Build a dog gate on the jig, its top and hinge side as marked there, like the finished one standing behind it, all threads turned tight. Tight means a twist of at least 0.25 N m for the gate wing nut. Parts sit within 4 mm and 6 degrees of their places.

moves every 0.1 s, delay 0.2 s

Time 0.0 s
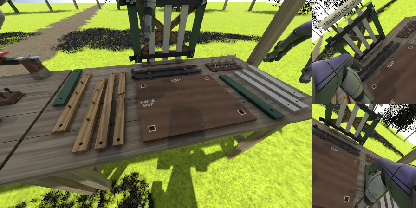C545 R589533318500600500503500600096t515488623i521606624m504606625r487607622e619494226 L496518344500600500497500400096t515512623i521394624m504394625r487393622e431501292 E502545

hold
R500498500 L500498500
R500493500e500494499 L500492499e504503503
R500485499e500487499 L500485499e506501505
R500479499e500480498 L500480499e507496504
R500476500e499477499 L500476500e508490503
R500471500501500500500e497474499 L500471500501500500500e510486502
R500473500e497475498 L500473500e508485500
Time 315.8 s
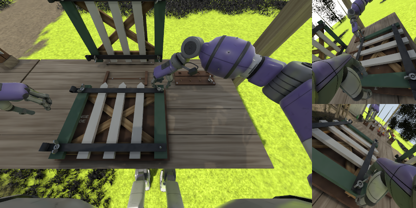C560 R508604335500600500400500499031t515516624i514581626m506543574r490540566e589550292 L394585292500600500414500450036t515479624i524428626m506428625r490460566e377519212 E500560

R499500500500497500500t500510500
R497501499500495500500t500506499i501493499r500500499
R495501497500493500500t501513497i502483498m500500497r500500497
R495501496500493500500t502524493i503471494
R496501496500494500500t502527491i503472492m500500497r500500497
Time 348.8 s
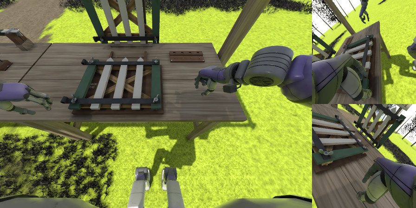C560 R556590320499600500450500587015t515526624i515568625m507543574r490540566e626529248 L394585292500600500414500450036t515479624i524428626m506428625r490460566e377519212 E500560

R565494503500481499500
R563495502500481500500
R560495502500481500500
R551496502500484499500
R541496502500487499500
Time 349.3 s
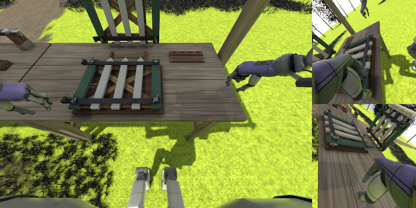C560 R591587321499600500425500566015t515526624i515568625m507543574r490540566e628527237 L394585292500600500414500450036t515479624i524428626m506428625r490460566e377519212 E500560

R531497501500490499500
R521498501500493500500
R511500501500496499500
hold
R500500500
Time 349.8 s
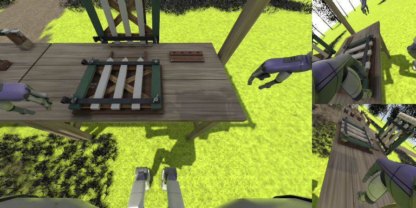C560 R608585322499600500414499551015t515526624i515568625m507543574r490540566e627528241 L394585292500600500414500450036t515479624i524428626m506428625r490460566e377519212 E500560

hold
hold
hold
hold
hold
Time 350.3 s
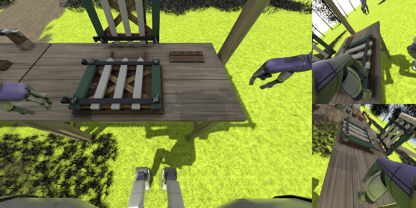C560 R609585322500600500413500550015t515526624i515568625m507543574r490540566e627528241 L394585292500600500414500450036t515479624i524428626m506428625r490460566e377519212 E500560

hold
hold
hold
hold
hold
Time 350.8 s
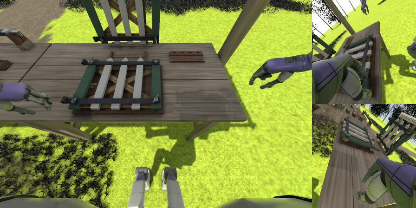C560 R609585322500600500413500550015t515526624i515568625m507543574r490540566e627528241 L394585292500600500414500450036t515479624i524428626m506428625r490460566e377519212 E500560

done
